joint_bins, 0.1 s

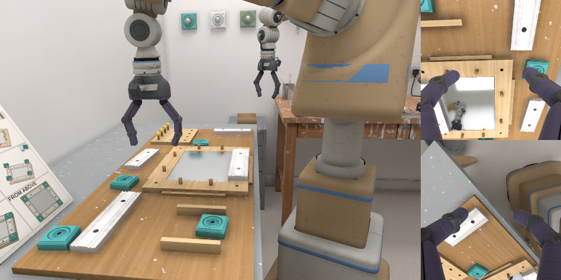R joints 119 50 -123 114 -73 12 -12, 356 -349 171, 0 0 -100, -95 30 0, 57, tips 0 -37 146, 0 36 147. L joints 117 50 -121 114 -74 11 -6, 356 348 170, 0 0 -100, 91 41 0, 80, tips 0 48 146, 0 -48 146. Torso joints 531. Base. Camera -99 830 374, 51 -81 -30, -85 -52 -3

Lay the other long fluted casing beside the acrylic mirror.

128 128 128 128 128 128 128 115 128 128 128 128 128 128 128 128 128 128 128 128 128 162 128 128 128 128 129 128 128 128 128 128
